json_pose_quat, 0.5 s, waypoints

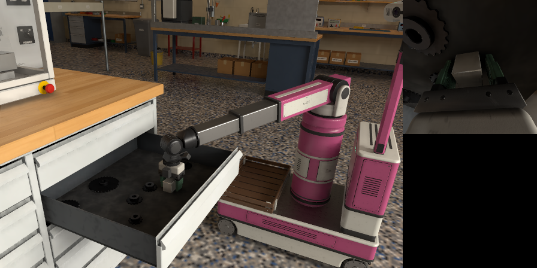R 440 759 17, 1 0 -100, -100 1 -1, 60. Camera -147 1750 728, 39 -84 -39, -90 -43 3
{"arm": {"position": [0.440, 0.759, 0.017], "rotation": [0.002, -0.703, 0.711, -0.001], "gripper": 0.060}}

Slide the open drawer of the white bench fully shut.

{"arm": {"position": [0.440, 0.759, 0.083], "rotation": [0.002, -0.703, 0.711, -0.002]}}
